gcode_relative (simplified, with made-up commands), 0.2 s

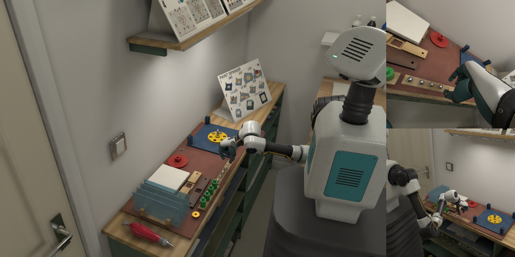R 368 -361 79, 0 0 -100, 90 -43 0, 14, tips 15 27 124, 15 67 125, 6 44 74, -10 41 66, -21 39 59. Base. Camera 192 762 970, 24 -81 -54, -96 -28 -1

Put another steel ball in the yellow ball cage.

G91 G1 X2.2 Y1.2 Z-10.7 A0.0 B0.0 C0.0 S13.6
